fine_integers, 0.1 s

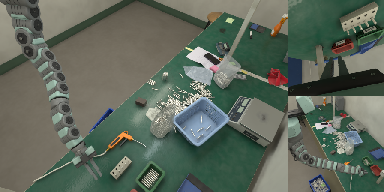R 805 -272 160, 82 -13 -56, 20 98 6, 15. Base. Camera 1120 -278 1136, -38 45 -81, 76 65 0
80458,-27186,15965,2453,21547,-515,1494,0,0,0

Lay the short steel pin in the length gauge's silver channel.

80175,-25094,16734,1742,21300,-219,1494,-3,-4,1
